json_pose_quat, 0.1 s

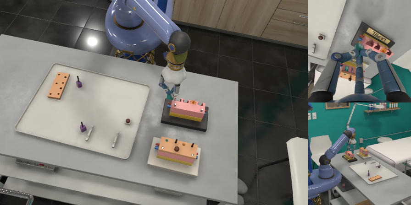R 528 294 959, 5 6 -100, 0 100 6, 3, tips 0 -10 146, 9 5 147, -7 4 146. Base. Camera 1162 271 1805, -56 -3 -83, -20 98 9
{"arm": {"position": [0.528, 0.294, 0.959], "rotation": [0.023, -0.001, 0.999, 0.030], "gripper": 0.003, "thumb": [0.000, -0.010, 0.146], "index": [0.009, 0.005, 0.147], "middle": [-0.007, 0.004, 0.146]}, "base": [0.000, 0.000, 0.000]}

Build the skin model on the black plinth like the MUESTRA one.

{"arm": {"position": [0.515, 0.324, 0.954], "rotation": [0.023, -0.013, 0.999, 0.035], "gripper": 0.000, "thumb": [0.000, -0.005, 0.144], "index": [0.001, -0.001, 0.142], "middle": [-0.001, 0.000, 0.143]}}
